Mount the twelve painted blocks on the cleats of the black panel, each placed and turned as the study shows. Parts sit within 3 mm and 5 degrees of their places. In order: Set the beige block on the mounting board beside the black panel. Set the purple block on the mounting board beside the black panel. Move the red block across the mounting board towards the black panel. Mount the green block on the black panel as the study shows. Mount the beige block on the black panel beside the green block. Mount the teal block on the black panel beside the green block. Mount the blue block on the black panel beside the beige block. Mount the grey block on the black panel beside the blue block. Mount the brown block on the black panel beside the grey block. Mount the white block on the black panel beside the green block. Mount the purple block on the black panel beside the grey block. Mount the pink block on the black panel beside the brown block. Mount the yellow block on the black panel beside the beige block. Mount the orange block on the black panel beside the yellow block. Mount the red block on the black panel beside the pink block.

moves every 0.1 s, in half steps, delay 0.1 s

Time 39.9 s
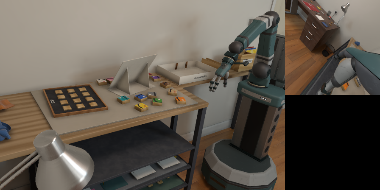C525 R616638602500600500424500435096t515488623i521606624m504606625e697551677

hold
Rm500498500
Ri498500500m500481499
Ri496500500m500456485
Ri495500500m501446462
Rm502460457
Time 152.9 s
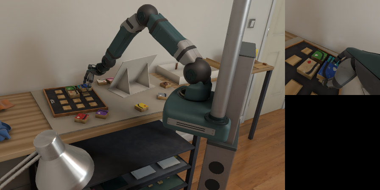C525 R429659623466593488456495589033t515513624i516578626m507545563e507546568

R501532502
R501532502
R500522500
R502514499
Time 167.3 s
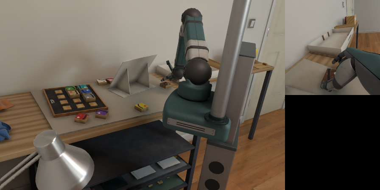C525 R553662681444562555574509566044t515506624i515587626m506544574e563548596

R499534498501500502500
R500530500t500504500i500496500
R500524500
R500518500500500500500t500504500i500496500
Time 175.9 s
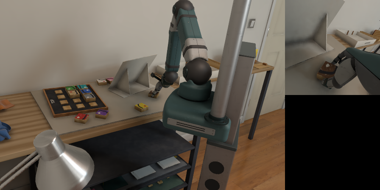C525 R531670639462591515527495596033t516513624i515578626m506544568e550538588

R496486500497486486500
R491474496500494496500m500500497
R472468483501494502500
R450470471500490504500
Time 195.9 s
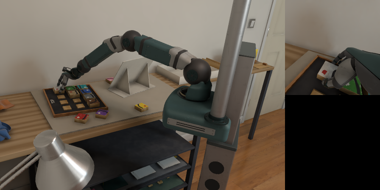C525 R390666623454587482457495590033t515514624i516579625m507545563e492576568

R500506500
R500504500t501509499i500492499
R500502500t500503500i500497500
Rt499499500i500501500
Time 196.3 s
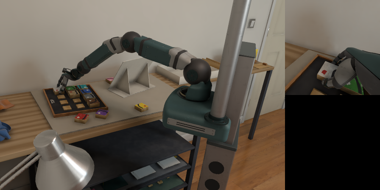C525 R390668623454587482457495590033t516514624i515579625m507545563e492577568

Rt499497500i500503500
Rt500497500
Ri500502500
Rt500499500m500499503
Ri500501500m500499506
Rm500500506
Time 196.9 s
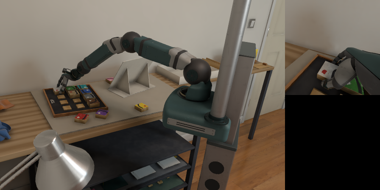C525 R390668623454587482457495590038t515510624i515582625m507545563e492577568

Rm500500506
Rm500500506
R500496500
R500484500
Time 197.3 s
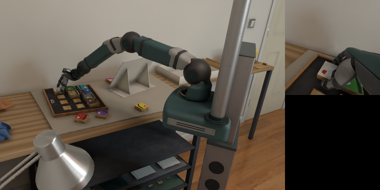C525 R390668623454587482457495590038t515510624i515583625m507544571e492577568

R502468499t500496500i500505500
R510452492492504498500
R519446485482512496500t500497500i500503500
R538464470467524493500
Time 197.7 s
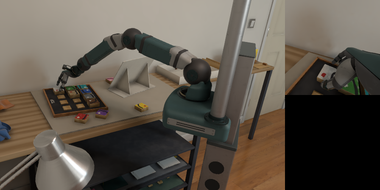C525 R390663623454587482457496590041t515508624i515586625m507544574e493571567

R555486458453538489500
R566496450446546484500
R569498443445550480500
R571500442449554478500
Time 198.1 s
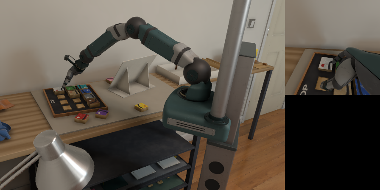C525 R402656614453582467483529594044t515506624i515587625m507544574e496558565

R573500441454556475500
R572500440457558471500
R572498440462558468500
R570498441467558466500
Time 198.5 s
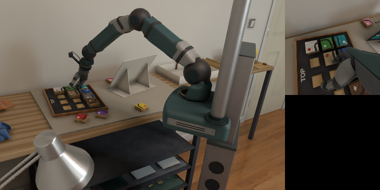C525 R417656601451577459528558576044t515506624i515587625m507544574e500549561

R569498439472560463500
R571498438477560458500
R569498439483558457500
R568498437488556454500
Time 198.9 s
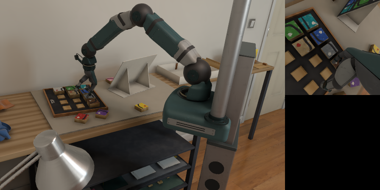C525 R430656590453580464566559546044t515506624i515587625m507544574e501544557

R565496436494554451500
R565496436499550448500
R565498439503548448500
R559500445507542450500
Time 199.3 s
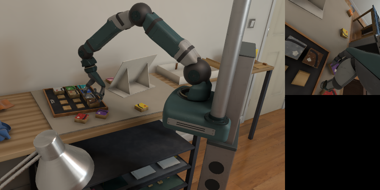C525 R448655575472593476595529504044t515506624i515587625m507544574e499543553

R549502452510534456500
R533510468509520470500
R516518484505510484500
R507526496501504493500
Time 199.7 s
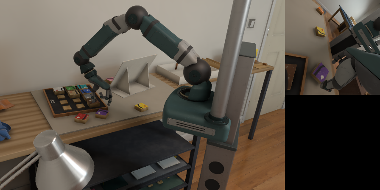C525 R459656565497599487598501481044t515506624i515587625m507544574e496546549

R503528501
R500518500
hold
hold
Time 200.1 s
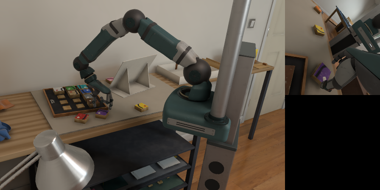C525 R460661565500599487598498479044t515506624i515587625m507544574e493550550

hold
R501514502
R501530502500502500500
R501534502
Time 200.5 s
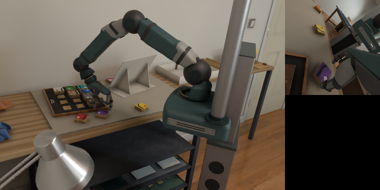C525 R460663565500599487598498479044t515506624i515587625m507544574e493550550

R500530500t500505500i500495500
R500522500500500500500
R500516500t500505500i500495500
R500508500t500504500i500495500
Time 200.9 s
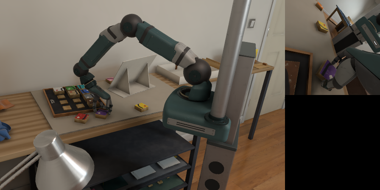C525 R460668565500599488598497479039t515510624i515583625m507544574e491555551

Rt500504500i500495500
Ri500495500
Rt500502500i500498500
Rt500506499i500494499m500500498
Rt501510499i501490499m500500497
R500498500m500500497
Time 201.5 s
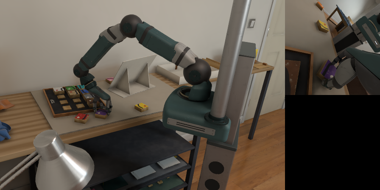C525 R460669565500599488598498479034t515513624i515579625m507544573e491555551

R500484500t500512499i501489499m500500497
R500468500497496504500t500512499m500500497
R503466501492484514500m500500497
R505472502486472524500
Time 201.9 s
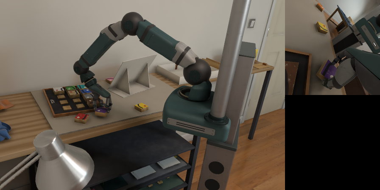C525 R460665565498599486598500481033t515513624i515578625m507544569e492553551

R505484504480460534500m500500497
R505494504478448539500
R505500504482442542500m500500497
R502502504485440543500
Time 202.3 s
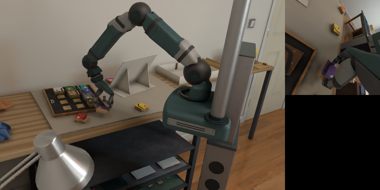C525 R460662565480593468596525512033t515513624i515578625m507544565e499542550

R502502504490436540500
R499500503494434538500t501511499m500501498
R498500501497434536500
R498500501501432534500
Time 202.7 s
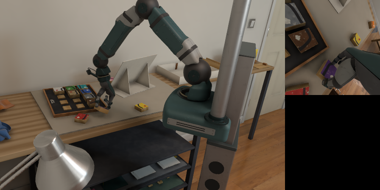C525 R460662565474582450569552550033t515513624i515578625m507545563e506535550

R498500501507430533500
R498500501510430531500
R499500498514428529500
R497498499517426527500
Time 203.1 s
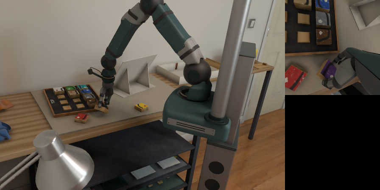C525 R460662565484580442521560577033t515513624i515578625m507545562e510530550

R497498499522426524500
R498498496526426522500
R499498494529428520500
R497498495533428518500
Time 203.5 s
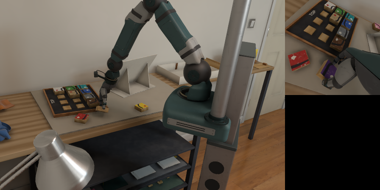C525 R460662565499588452465545582033t515513624i515578625m507545562e513527548

R499498494536428516500
R500498491540428514500
R500502491544430514500
R500508491546434513500
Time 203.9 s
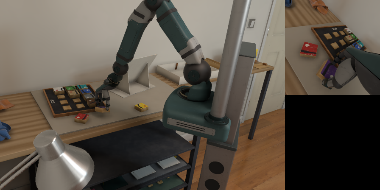C525 R460662565506597476426521564033t515513624i515578625m507545562e514526546

R500522491542444509500
R500534491533456507500
R502530495521474505500
R501522497508490502500
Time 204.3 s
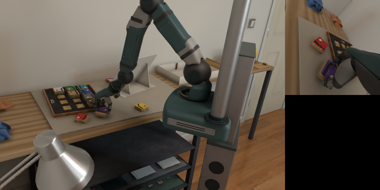C525 R460667565501599510404499527033t515513624i515578625m507545562e510529546

R499510498503498501500
hold
R500500500500500500500
hold
R500500500498502501500
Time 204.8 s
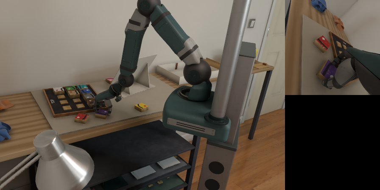C525 R460669565500599513403497525033t515513624i515578625m507545562e507532547

R500500500495508503500
R501500502489518504500
R503500505478532510500
R504500507469546515500
